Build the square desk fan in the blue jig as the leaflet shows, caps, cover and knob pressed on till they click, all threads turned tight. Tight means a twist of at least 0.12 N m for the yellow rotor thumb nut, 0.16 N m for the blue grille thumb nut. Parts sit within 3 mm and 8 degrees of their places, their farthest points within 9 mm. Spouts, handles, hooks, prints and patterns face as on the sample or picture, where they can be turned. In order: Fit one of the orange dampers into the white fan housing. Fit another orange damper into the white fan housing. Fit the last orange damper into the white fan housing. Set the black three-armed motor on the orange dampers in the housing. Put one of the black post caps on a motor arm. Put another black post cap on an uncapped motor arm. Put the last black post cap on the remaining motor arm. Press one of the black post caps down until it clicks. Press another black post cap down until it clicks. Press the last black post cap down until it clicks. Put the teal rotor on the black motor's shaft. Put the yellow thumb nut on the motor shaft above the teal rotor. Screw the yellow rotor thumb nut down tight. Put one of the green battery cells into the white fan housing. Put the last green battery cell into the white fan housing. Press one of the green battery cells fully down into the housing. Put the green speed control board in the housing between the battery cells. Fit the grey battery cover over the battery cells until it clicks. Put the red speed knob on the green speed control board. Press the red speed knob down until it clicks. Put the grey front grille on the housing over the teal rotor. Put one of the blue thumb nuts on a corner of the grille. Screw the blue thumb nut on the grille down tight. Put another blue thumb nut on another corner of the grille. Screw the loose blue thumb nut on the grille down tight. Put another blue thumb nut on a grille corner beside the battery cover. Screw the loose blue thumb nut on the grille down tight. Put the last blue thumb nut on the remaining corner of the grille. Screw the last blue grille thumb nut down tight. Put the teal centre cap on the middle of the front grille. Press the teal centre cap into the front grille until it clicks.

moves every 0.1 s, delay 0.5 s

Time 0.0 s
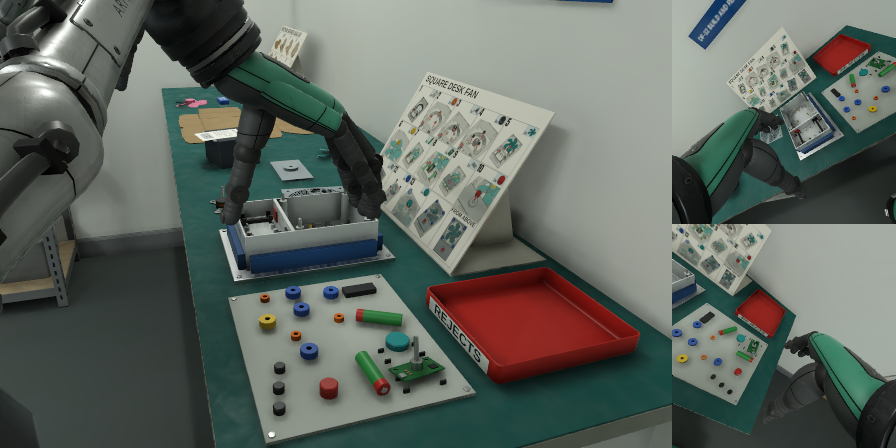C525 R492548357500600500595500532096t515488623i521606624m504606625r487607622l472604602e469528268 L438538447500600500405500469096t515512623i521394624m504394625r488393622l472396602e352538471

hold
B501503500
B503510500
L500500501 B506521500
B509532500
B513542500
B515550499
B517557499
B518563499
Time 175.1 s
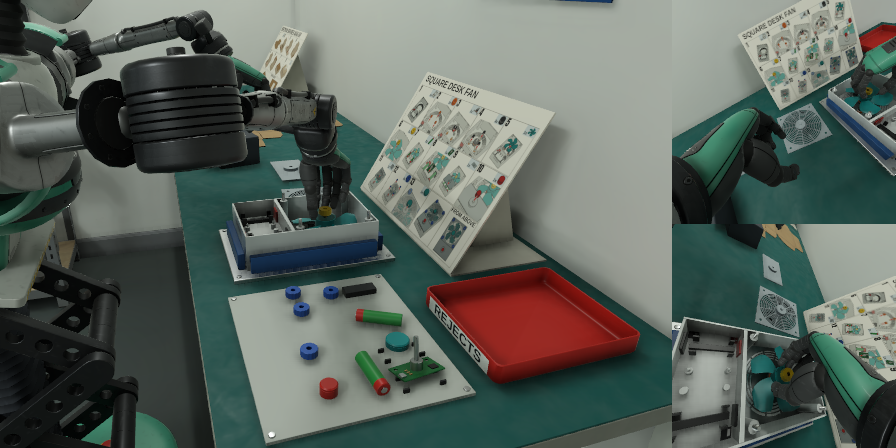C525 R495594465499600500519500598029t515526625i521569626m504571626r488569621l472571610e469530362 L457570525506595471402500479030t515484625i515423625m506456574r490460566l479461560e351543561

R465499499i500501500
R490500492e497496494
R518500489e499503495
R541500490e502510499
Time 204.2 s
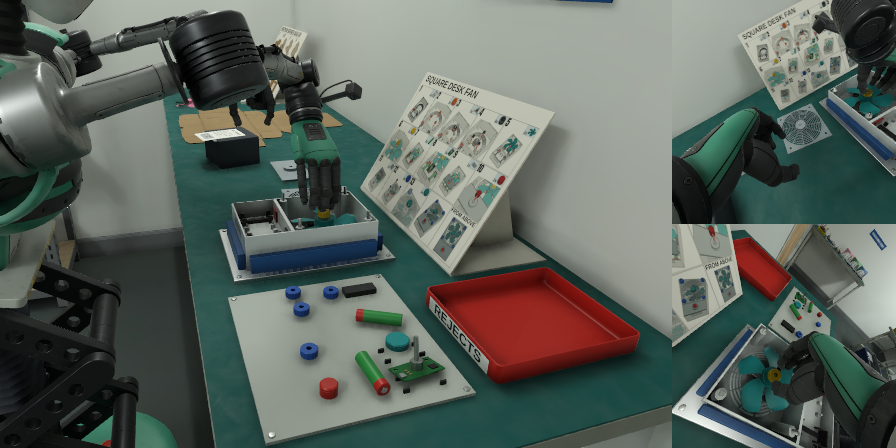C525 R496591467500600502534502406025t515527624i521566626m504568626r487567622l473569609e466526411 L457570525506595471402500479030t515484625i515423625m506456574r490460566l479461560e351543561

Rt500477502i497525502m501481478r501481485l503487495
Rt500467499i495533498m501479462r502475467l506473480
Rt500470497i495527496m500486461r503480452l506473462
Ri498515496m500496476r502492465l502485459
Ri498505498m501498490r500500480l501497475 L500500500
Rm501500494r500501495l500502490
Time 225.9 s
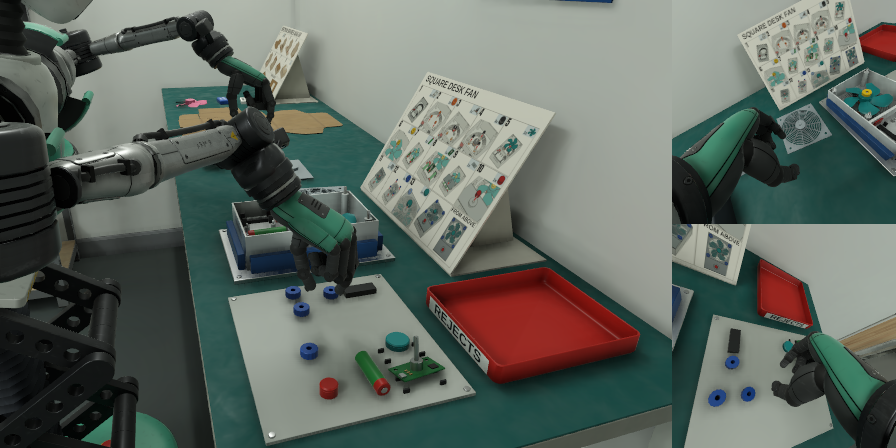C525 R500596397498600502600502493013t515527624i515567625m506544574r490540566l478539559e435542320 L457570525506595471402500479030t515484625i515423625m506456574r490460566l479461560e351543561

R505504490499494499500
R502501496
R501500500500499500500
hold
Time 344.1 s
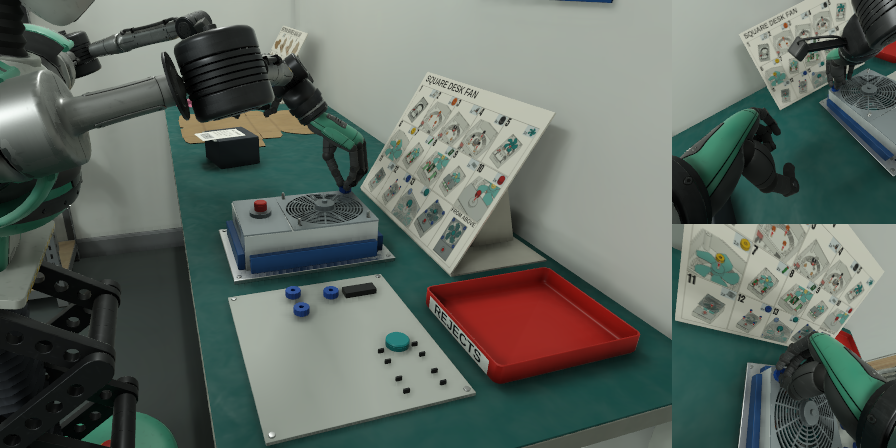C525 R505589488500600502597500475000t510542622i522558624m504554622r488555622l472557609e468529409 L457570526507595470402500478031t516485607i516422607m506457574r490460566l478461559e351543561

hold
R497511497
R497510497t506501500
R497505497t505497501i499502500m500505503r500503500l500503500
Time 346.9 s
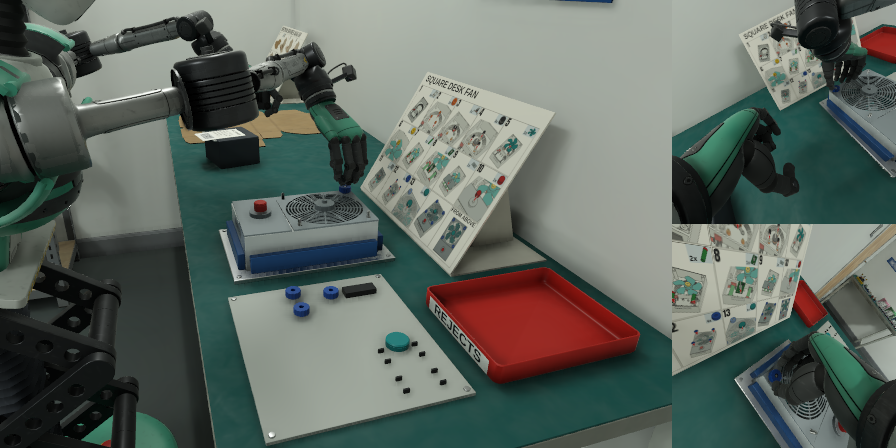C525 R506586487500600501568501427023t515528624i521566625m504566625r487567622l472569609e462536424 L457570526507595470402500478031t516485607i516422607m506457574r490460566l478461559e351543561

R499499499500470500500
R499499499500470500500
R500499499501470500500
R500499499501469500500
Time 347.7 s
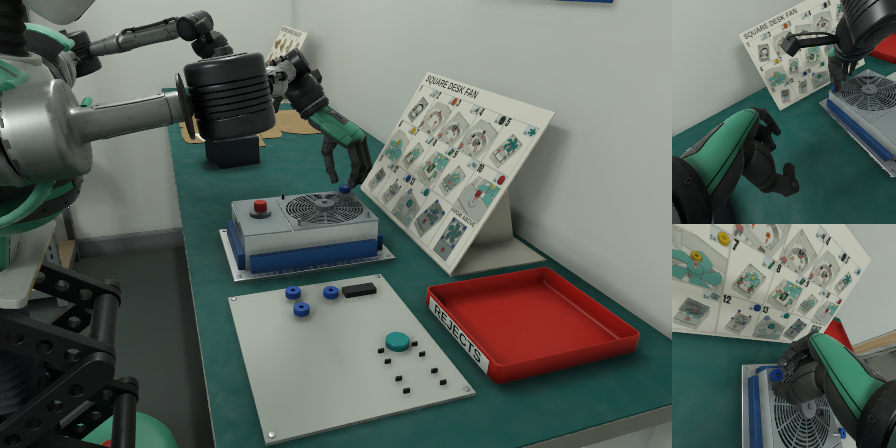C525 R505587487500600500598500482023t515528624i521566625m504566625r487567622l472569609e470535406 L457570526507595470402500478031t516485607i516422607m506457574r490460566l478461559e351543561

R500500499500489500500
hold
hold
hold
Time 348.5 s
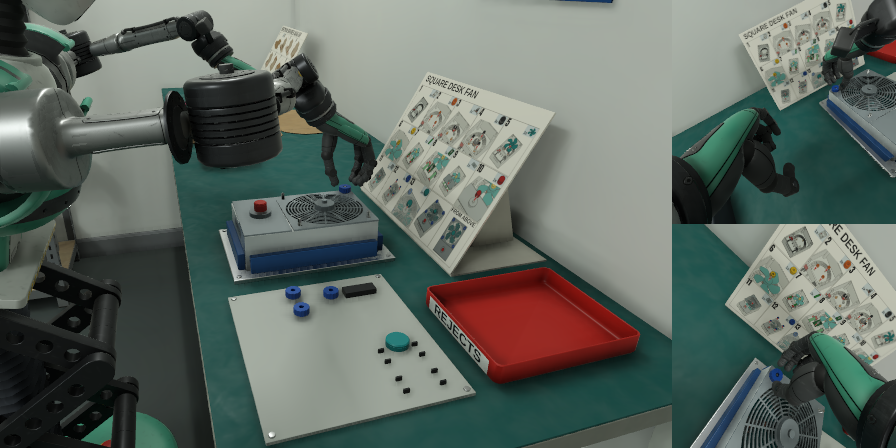C525 R505587487500600500591500542023t515528624i521566625m504566625r487567622l472569609e473537391 L457570525507595470402500478031t516485607i516422607m506457574r490460566l478461559e351543561

R500504500t501513496i500493498m500497499
R499509500t500501500i500498500m500498500r500498500
R499511499t501511496i500494498m500497499
R498514499500502501500t503523489i499487495m500493497
R498515499499517502500t503524488
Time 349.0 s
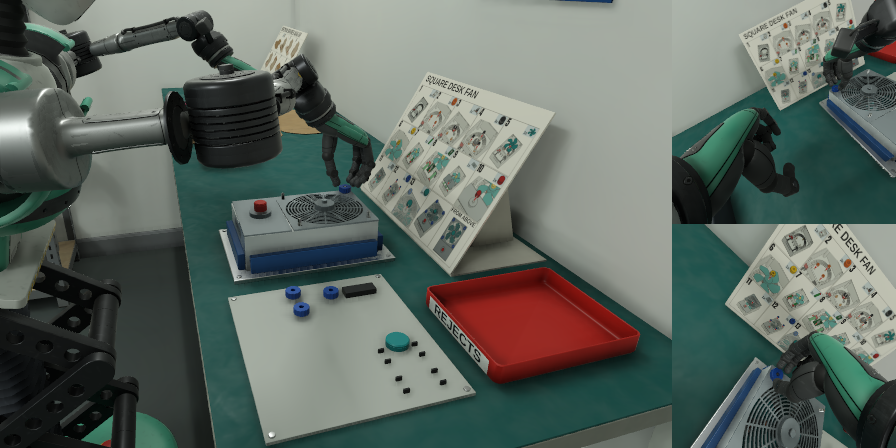C525 R504588486499600500591501541013t515533624i521561625m504561625r487561622l472563609e473537390 L457570526507595470402500478031t516485607i516422607m506457574r490460566l478461559e351543561

R497514499499533502500t502515492m500496498e497501528
R498514499498542502500t500488505i501503502m500504503e494501538
R499514500498545502500e490502543
R499514499498545502500i501505503m500504502
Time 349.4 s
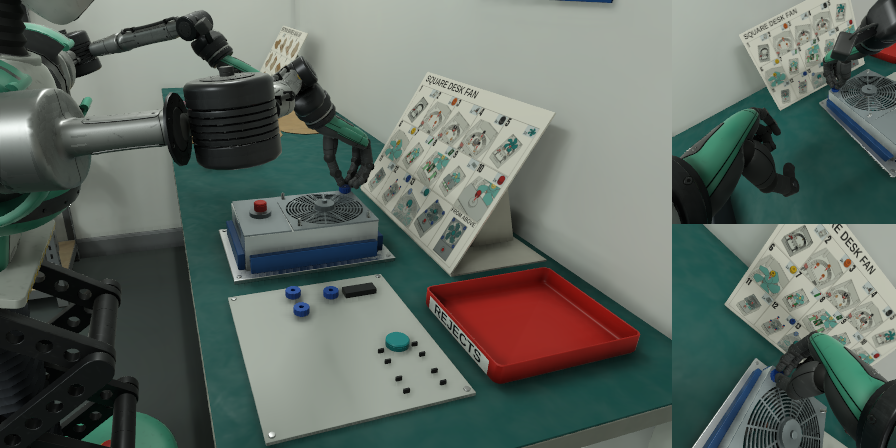C525 R505588487500600501591499541002t515540623i521556624m504558624r487558622l472560609e473538390 L457570525507595470402500478031t516485607i516422607m506457574r490460566l478461559e351543561

R499514499498545502500t501492503i501507503m499504502
R500514500498545502500t502492502i501508503
R499514500499542502500i501511504m499503503
R498514499499528502500i501513504
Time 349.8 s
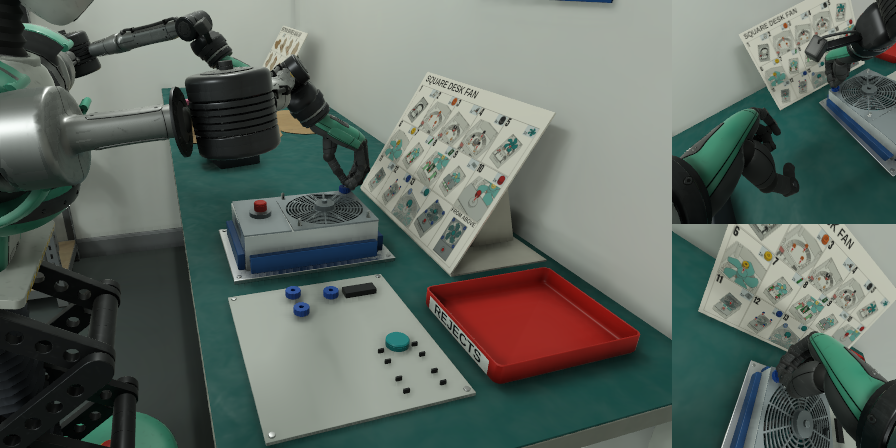C525 R505589487501600503600499506000t515546621i520554623m504554623r487558622l472560609e472537399 L457570526507595470402500478031t516485607i516422607m506457574r490460566l478461559e351543561

Rt501498500i501515504
Rt500501500i501517504
Ri500518505m499504504
R497513500t499498500i500523505m499508505r500504500l500504500
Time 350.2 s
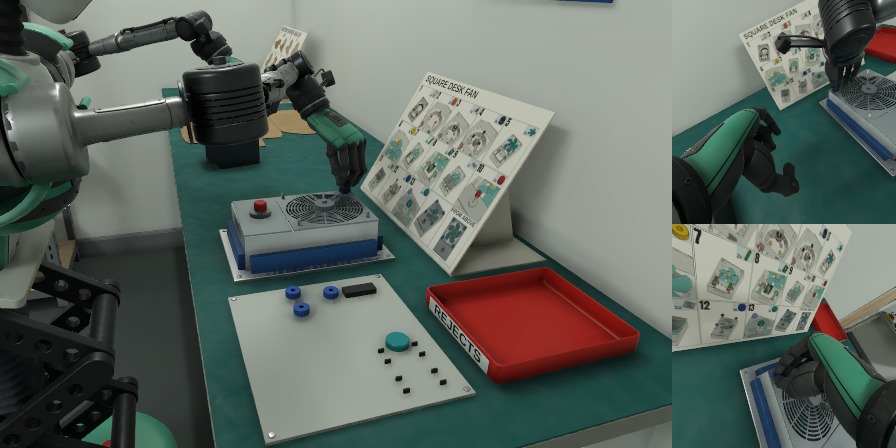C525 R506588488501600502580500440003t514536624i521550623m504557623r487558622l472560609e464540421 L457570525507595470402500478031t516485607i516422607m506457574r490460566l478461559e351543561

R498508500t499493500i500530504m499515505r500508500l500509500
R499502499i500532503m499516504
R501498497500501501500i500529501m500516503
R503493497i500507500m500514503r500502500
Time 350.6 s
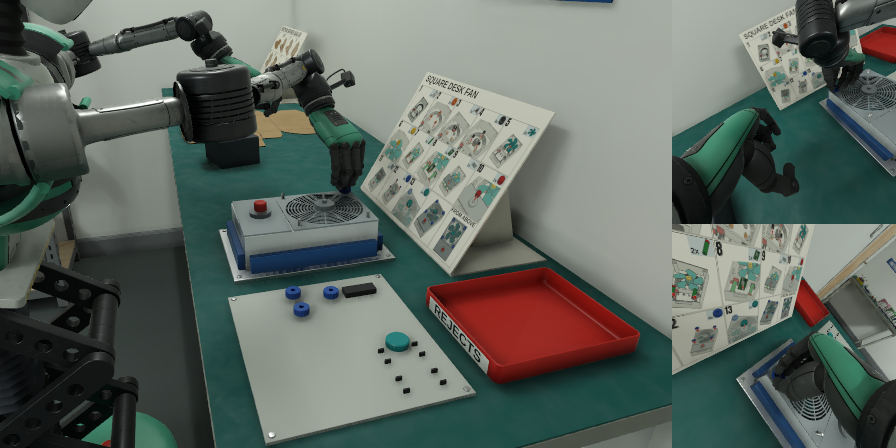C525 R506588488501600501569500427005t516534625i521551623m504556623r487558622l472560609e462541424 L457570525507595470402500478031t516485607i516422607m506457574r490460566l478461559e351543561

R502492498i500488499m500504500
R499494499i500484499m500494498
R499498500i500488499m500492498
hold
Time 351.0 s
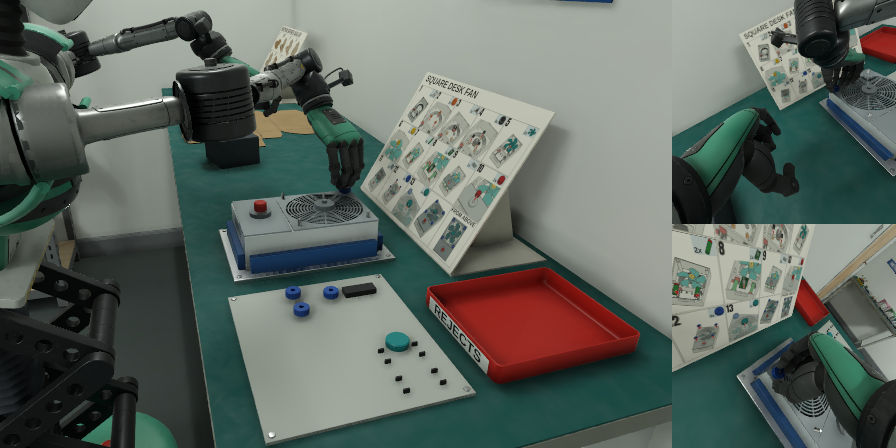C525 R505588488501600501569500428023t515529625i521572627m504562625r487565622l472568609e462540425 L456570526507595470402500478031t516485607i516422607m506457574r490460566l478461559e351543561

hold
hold
hold
R499498497500498500500t500497500i500503500m500502500r500503500l500503500e503494494
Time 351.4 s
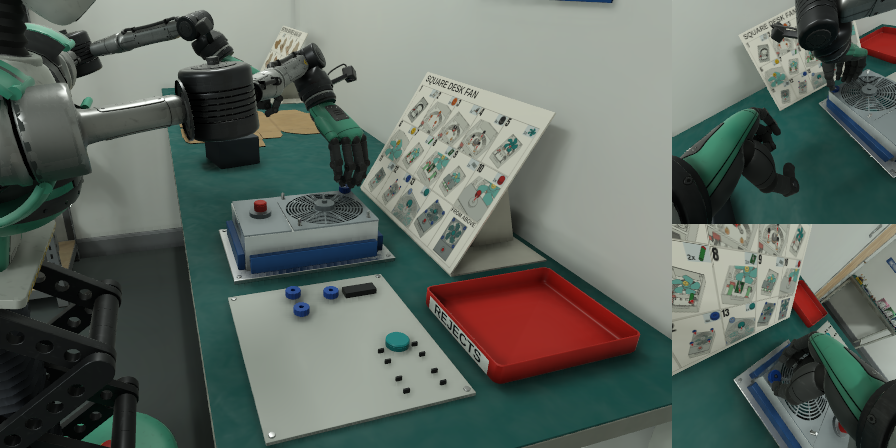C525 R506586487500600501568501427030t515527625i521572626m504572627r487567622l472569609e462539424 L457570525507595470402500478031t516485607i516422607m506457574r490460566l478461559e351543561

R498496493500495500500t500494500i500506500m500505500r500506500l500506500
R497494484500489500500m500505500e515488470
R495495476500483500500e519485456
R493496465500476500500e521484441
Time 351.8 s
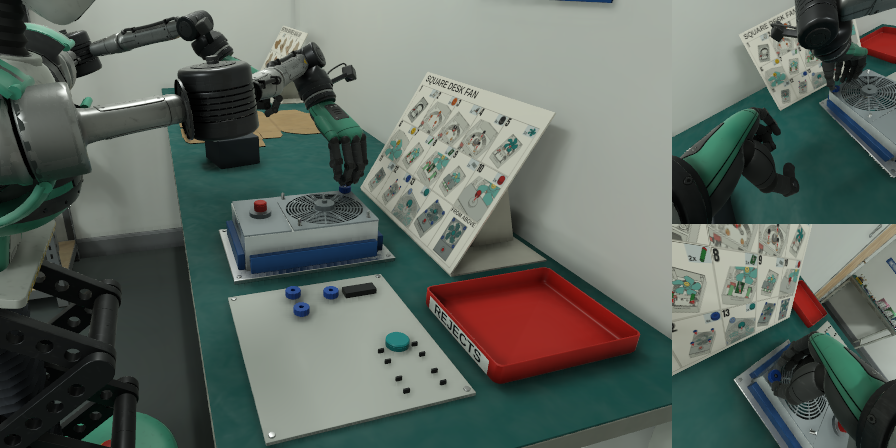C525 R506585487500600501568501427024t515527625i521566625m504567626r487567622l472569609e462539424 L457570526507595470402500478031t516485607i516422607m506457574r490460566l478461559e351543561

R490497458500472501500e518489431
R490498454500469501500e513494425
R489500454500468501500e505496425
R489505454499467501500e499504426
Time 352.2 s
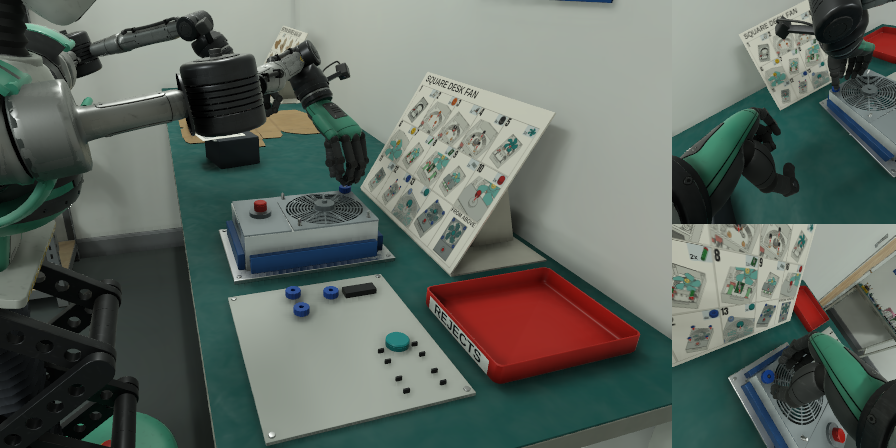C525 R504584481501600501578500437035t515522625i521572625m504572626r487573622l472575609e467534413 L457570526507595470402500478031t516485607i516422607m506457574r490460566l478461559e351543561

R489505454500467500500e491510425
R489510453500467501500
R490510454500468501500
R491515454499468501500
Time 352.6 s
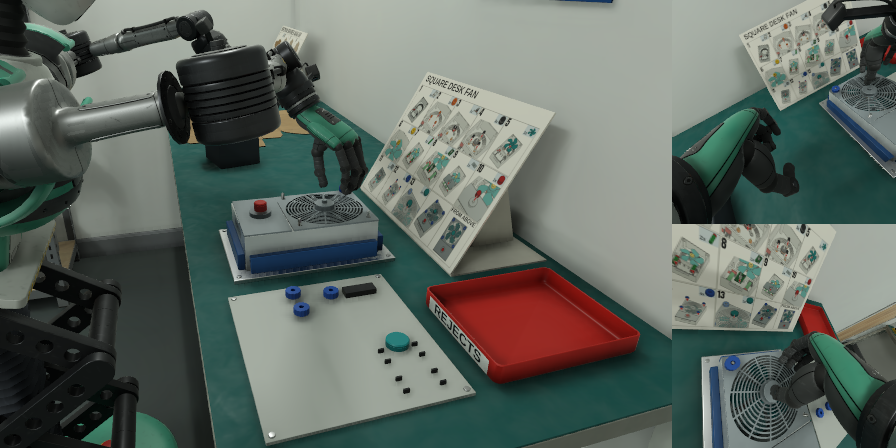C525 R501583466500600501595500469036t514521625i521572625m504572626r487573622l472575609e472531391 L457570525507595470402500478031t516485607i516422607m506457574r490460566l478461559e351543561

R491517454500468500500
R491518454500468500500
R491518454500468500500
R491519455500468500500
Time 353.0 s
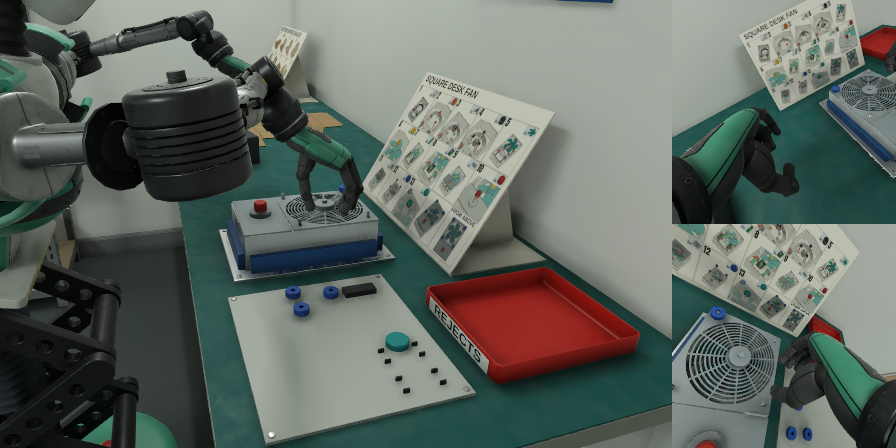C525 R496586447499600501599501516036t514521625i521572625m504572626r487573622l472575609e469534361 L457570526507595470402500478031t516485607i516422607m506457574r490460566l478461559e351543561

R492519456500469501500
R493517462499472501500
R495514470500478500500
R497510481500485500500
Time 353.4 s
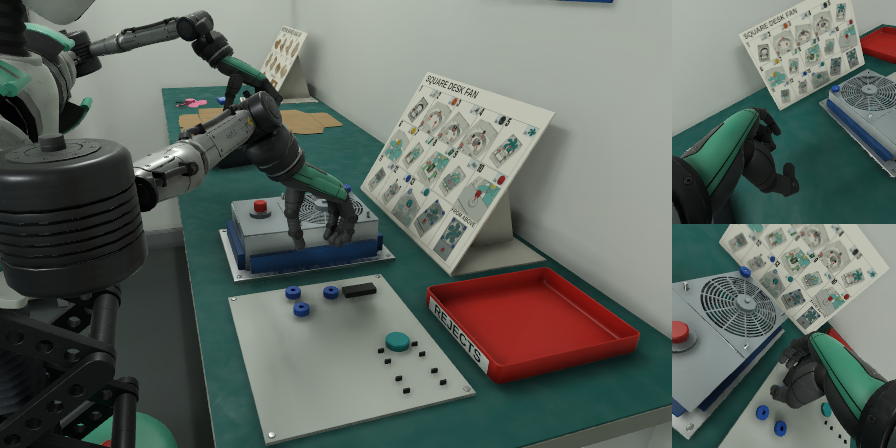C525 R492593429499600500582501557036t514521625i521572625m504572626r487573622l472575609e454541334 L457570525507595470402500478031t516485607i516422607m506457574r490460566l478461559e351543561

R498507489500491500500
R499503495
hold
hold
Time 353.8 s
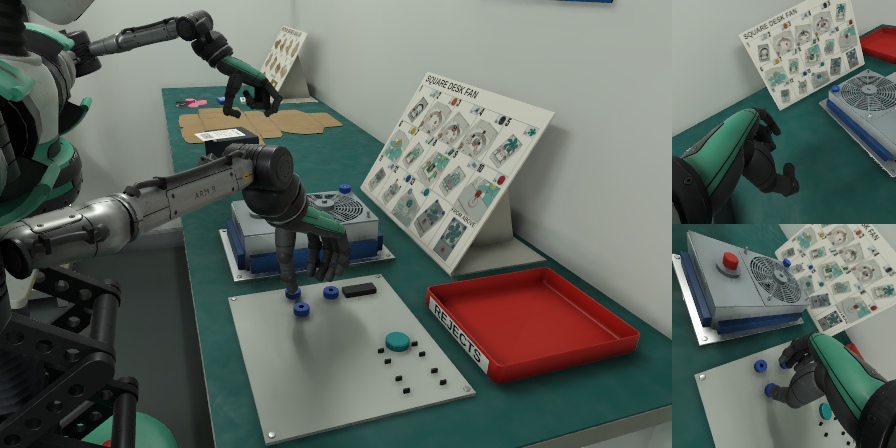C525 R489600413499600500553500585036t514521625i521572625m504572626r487573622l472575609e436545320 L457570525507595470402500478031t516485607i516422607m506457574r490460566l478461559e351543561

hold
hold
hold
hold
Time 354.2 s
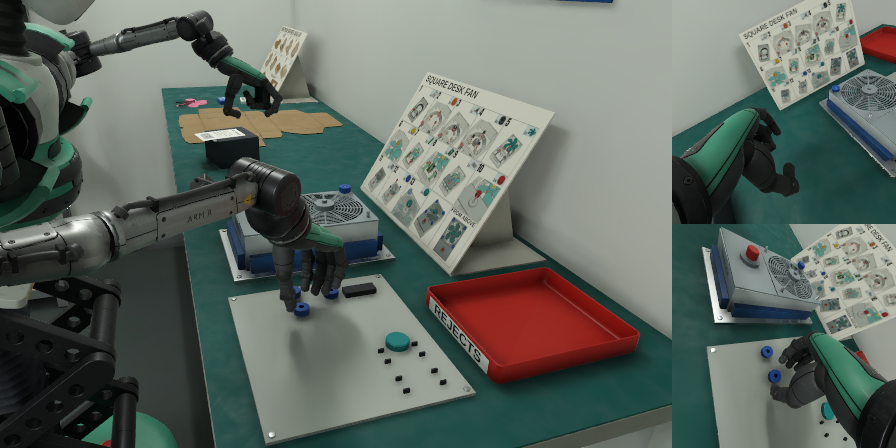C525 R489602409499600501543500590036t514521625i521572625m504572626r487573622l472575609e431546318 L457570526507595470402500478031t516485607i516422607m506457574r490460566l478461559e351543561

R500499500
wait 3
R499503500
R499507501
R499512501
R500514500
R500511500
R500507500
hold
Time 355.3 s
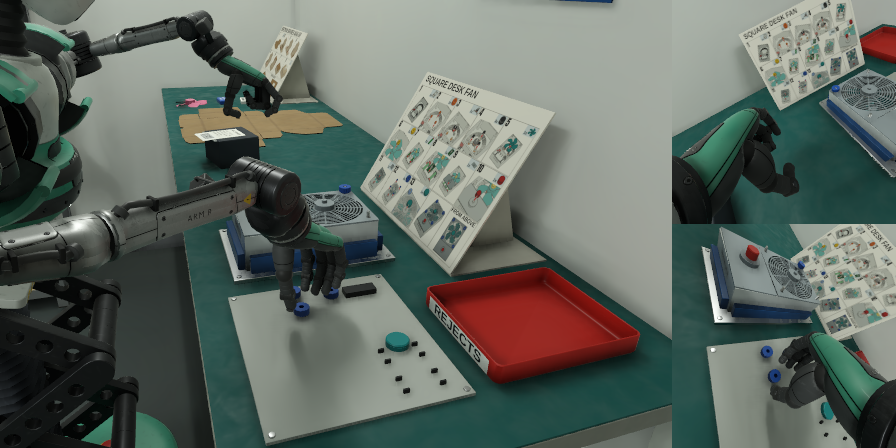C525 R488603409499600501543500590036t514521625i521572625m504572626r487573622l472575609e432546318 L457570525507595470402500478031t516485607i516422607m506457574r490460566l478461559e351543561

hold
Rt501506500i500498500m500497500r500497500l500497500
Rt501508500i500496500m500495500r500495500l500495500
Ri500495500m500495500r500495500
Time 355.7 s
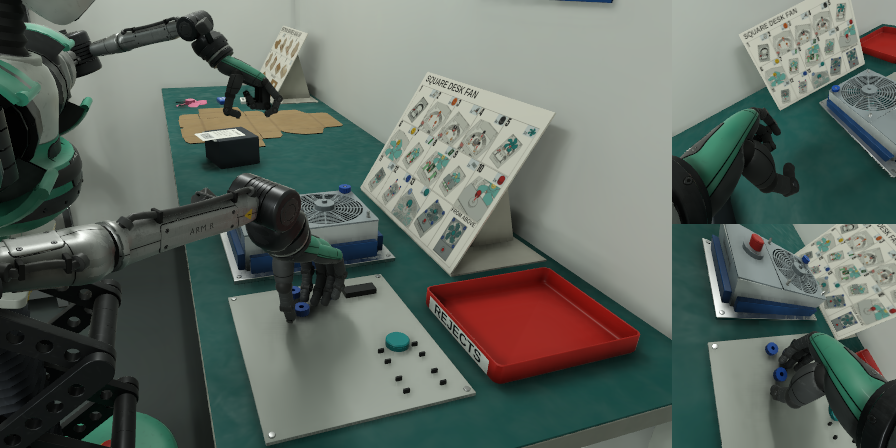C525 R488607409499600501543500590036t514521625i521572625m504572626r487573622l472575609e432546318 L457570525507595470402500478031t516485607i516422607m506457574r490460566l478461559e351543561

Rt500507499i500495500m500495500r500495500l500495500
Rt500506499i500495500m500495500r500495500l500495500
Rt500505500i500495500m500495500r500495500l500495500
Rt500503500i500495500m500495500r500495500l500494500
Rt500498500i500495500m500500499r500495500l501494500
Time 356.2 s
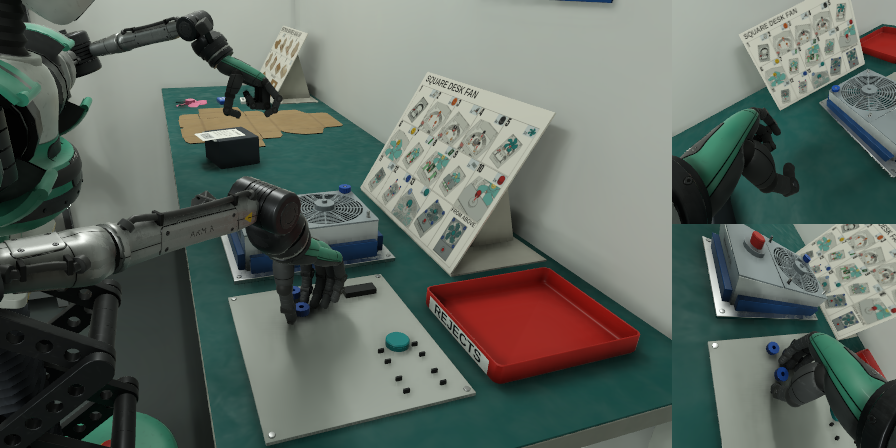C525 R488608409499600501543500590028t515526625i521570625m504568625r487569622l472571609e432547318 L457570525507595470402500478031t516485607i516422607m506457574r490460566l478461559e351543561

Rt500503499i500499500m500499500r500495500
Rt501509498i500498499m500498499
Rt501514496i500496498m500496499l500499500
Ri500495498
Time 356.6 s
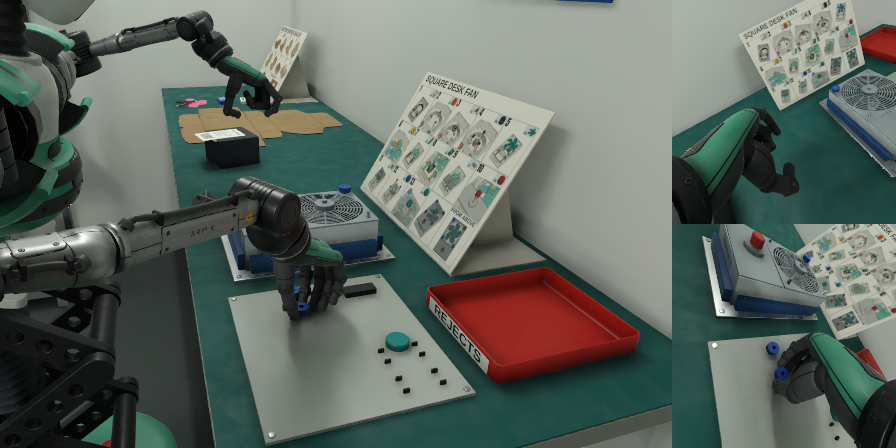C525 R488608409499600501543500590018t515531625i521564625m504563626r487563622l472565609e432547318 L457570526507595470402500478031t516485607i516422607m506457574r490460566l478461559e351543561

Ri500493498m501495498l500499500
R500499500t500510497
R500497500
R501492501
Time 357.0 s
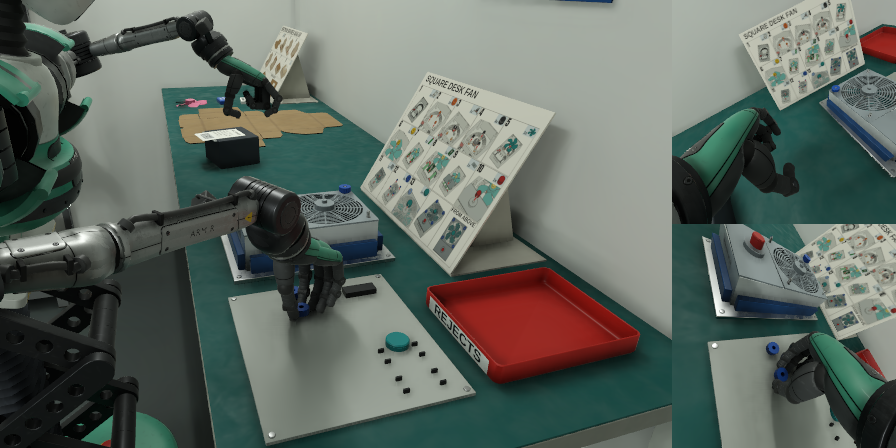C525 R488608409499600501543500590017t515531624i521563626m504563626r487558622l473560609e432547318 L457570526507595470402500478031t516485607i516422607m506457574r490460566l478461559e351543561

R502487503500499500500
R505482511
R510479520500499500500
R517477531500498500500e533493520
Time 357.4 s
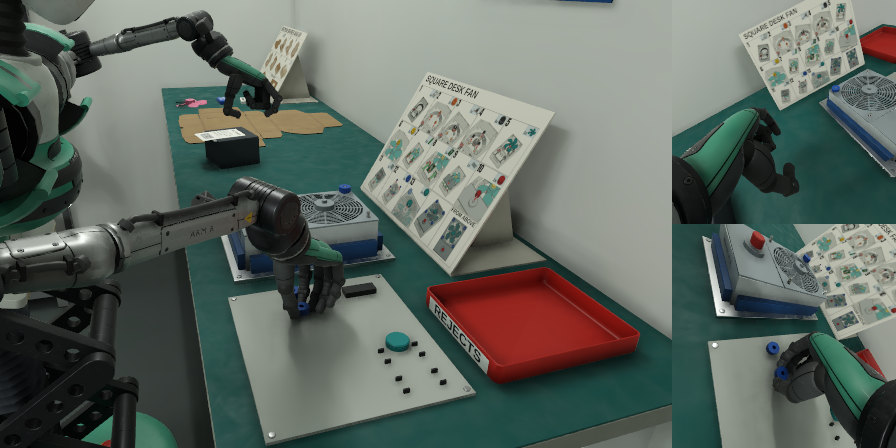C525 R488608409499600501543500590015t516533624i521563625m504563625r487558622l473559609e432547318 L457570525507595470402500478031t516485607i516422607m506457574r490460566l478461559e351543561

R522477540e540489527
R525477547500497500500
R526478551500497499500
R527478553500497499500
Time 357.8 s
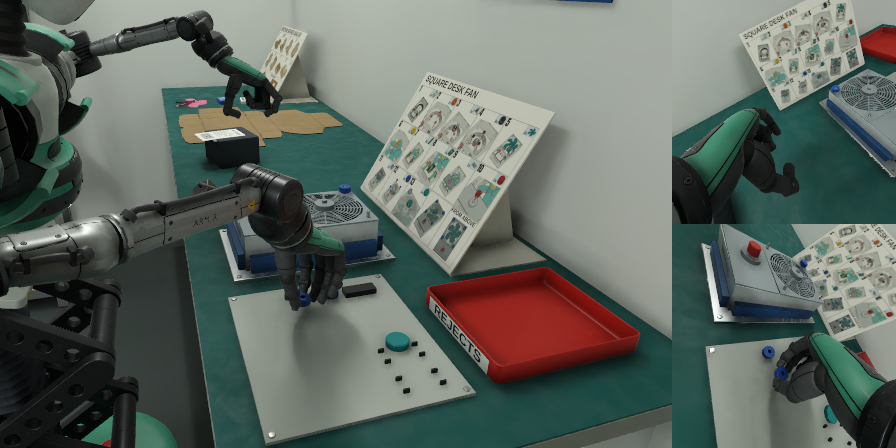C525 R490602412499600501542500591015t516533624i521563625m504563625r487558622l473559609e436546320 L457570525507595470402500478031t516485607i516422607m506457574r490460566l478461559e351543561

R526480552500497499500
R525484549500497500500
R523489543e523492543
R518495534501498499500
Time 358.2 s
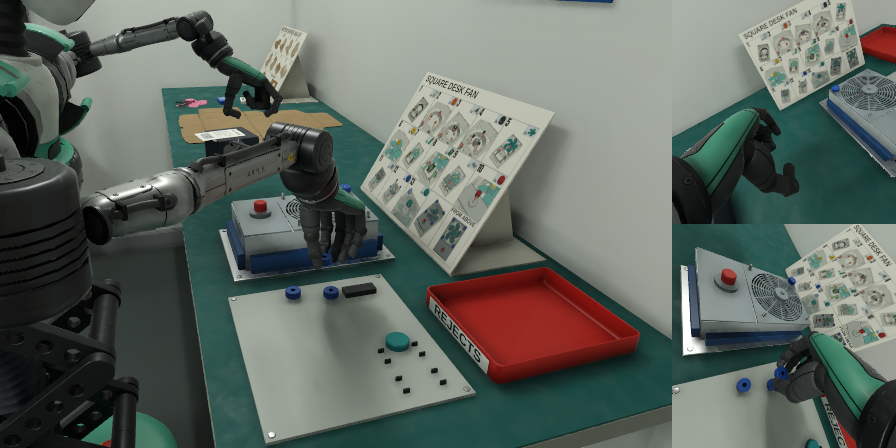C525 R497594426499600500540501592015t516533624i521563625m504563625r487558622l473559609e449542329 L457570525507595470402500478031t516485607i516422607m506457574r490460566l478461559e351543561

R513499524
R507502513
R503503506
R501502501500500500500
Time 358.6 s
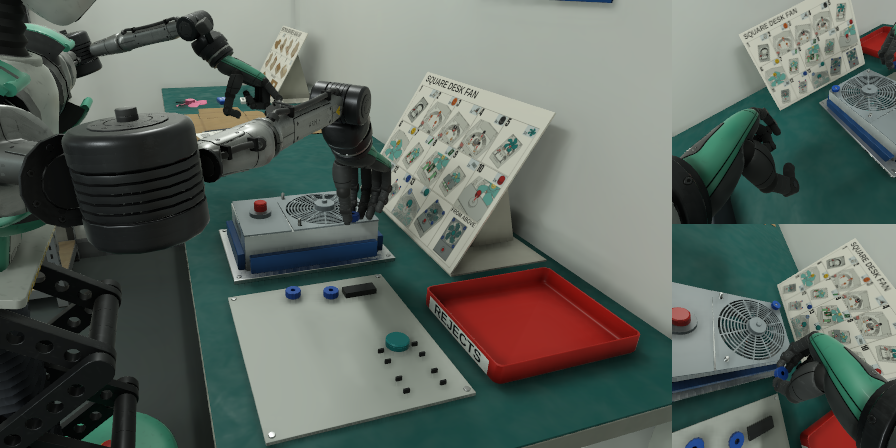C525 R509586449499600499535501594015t516533624i521563625m504563625r487558622l473559609e466538353 L457570526507595470402500478031t516485607i516422607m506457574r490460566l478461559e351543561

hold
hold
hold
hold
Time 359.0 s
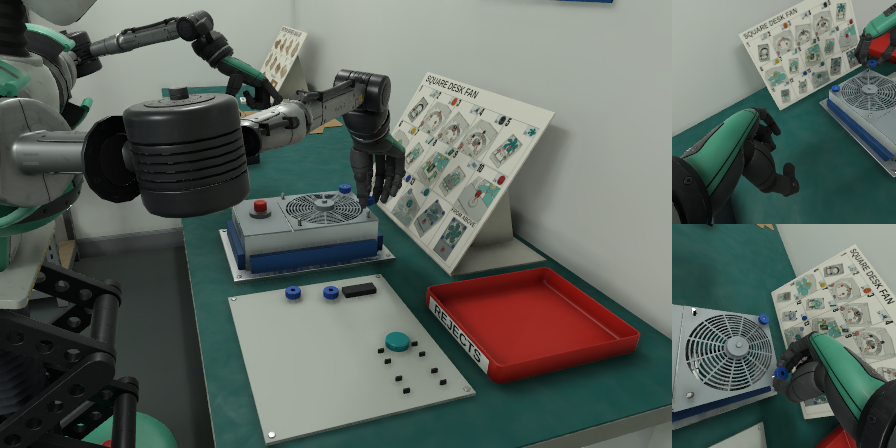C525 R514585458499600500534500594015t516533624i521563625m504563625r487558622l473559609e469538360 L457570526507595470402500478031t516485607i516422607m506457574r490460566l478461559e351543561

R500500500
R500501500
R500503499
R500505499
R500506499
R500506500
R500504500
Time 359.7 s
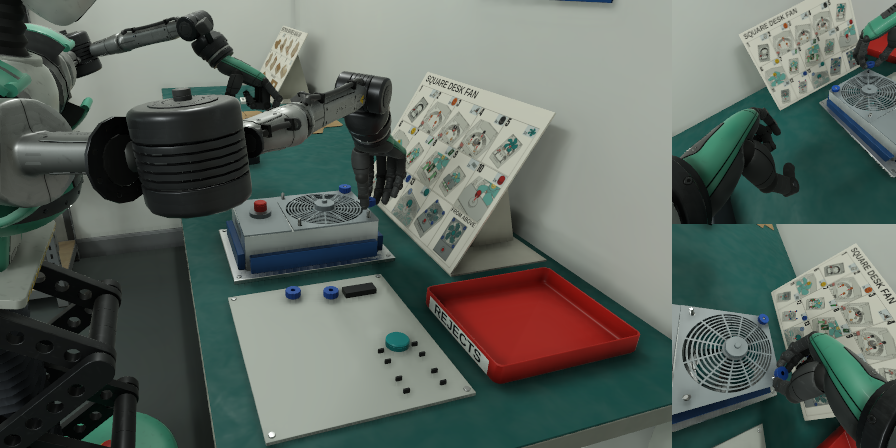C525 R514586458499600500534501594015t516533624i521563625m504563625r487558622l473559609e469538360 L457570526507595470402500478031t516485607i516422607m506457574r490460566l478461559e351543561

R500502500
R500501500
hold
hold
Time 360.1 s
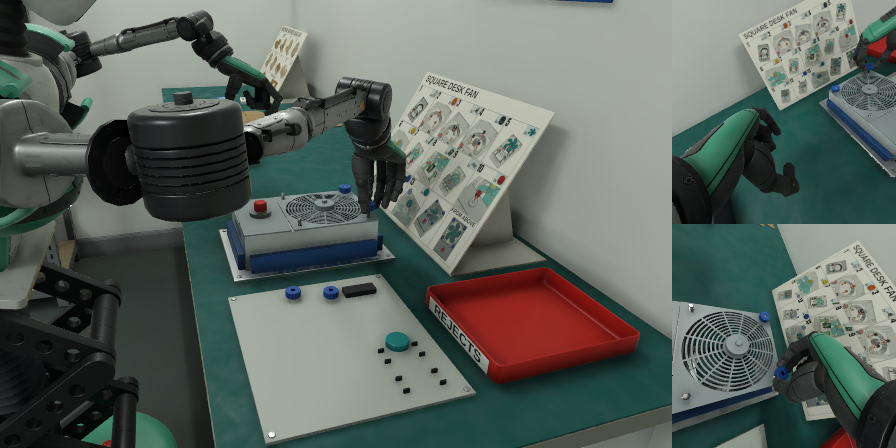C525 R514588458499600500534501594015t516533624i521563625m504563625r487558622l473559609e469539360 L457570526507595470402500478031t516485607i516422607m506457574r490460566l478461559e351543561

hold
Rt500505499i500497499m500497499
Rt500501500i500499500m500499500
Rt500499500i500501500m500501500r500501500l500501500
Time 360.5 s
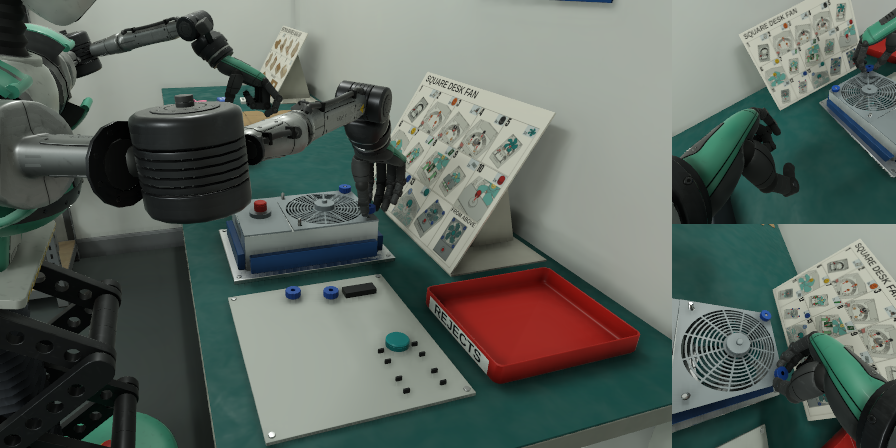C525 R514589458499600500534501594015t516533624i521563625m504563625r487558622l473559609e469539360 L457570526507595470402500478031t516485607i516422607m506457574r490460566l478461559e351543561

Rt500499500i500502500m500502500r500502500l500502500
Rt500498500i500503500m500503500r500503500l500503500
Rt500498500i500503500m500503500r500504500l500504500
Rt500497500i500503500m500503500
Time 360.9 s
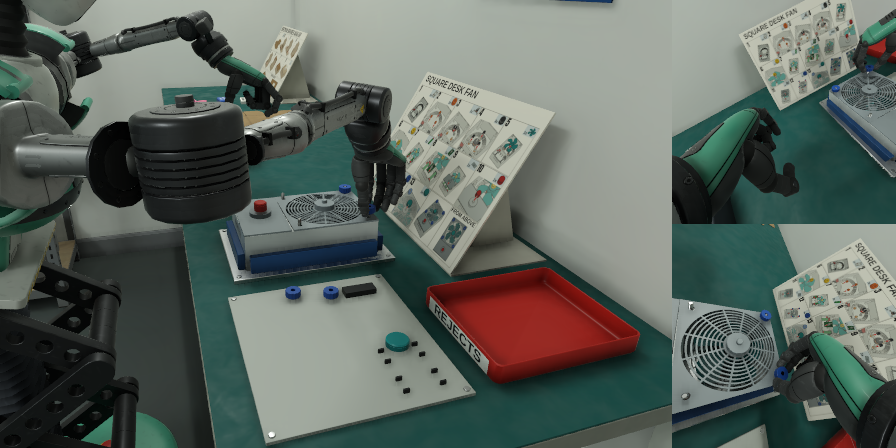C525 R514589458499600500534501594016t516532624i522563625m504563625r487558622l473559609e469539360 L457570526507595470402500478031t516485607i516422607m506457574r490460566l478461559e351543561

Rt500497500i500501500r500506500l500506500
Rr500507500l500507500
hold
R488500503t500499500i499500500
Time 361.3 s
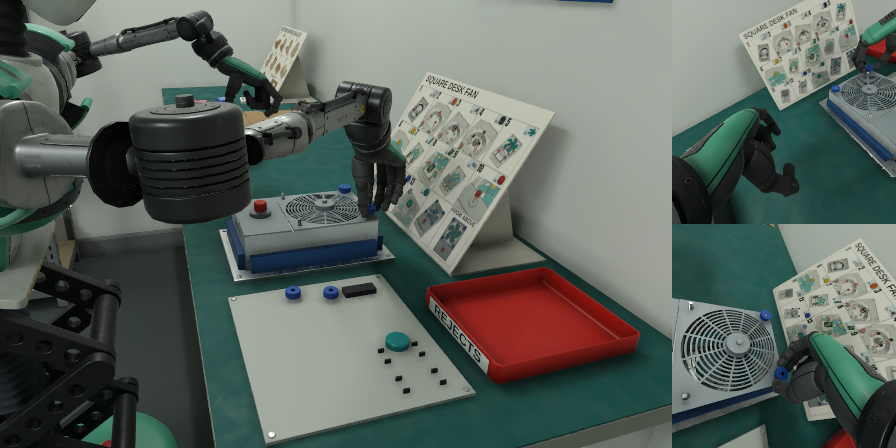C525 R515589458499600500534501594022t515529625i522566625m504566626r487561622l473562609e469539360 L457570526507595470402500478031t516485607i516422607m506457574r490460566l478461559e351543561

R468502509
R466502507
R485501497e496496491
R515499488
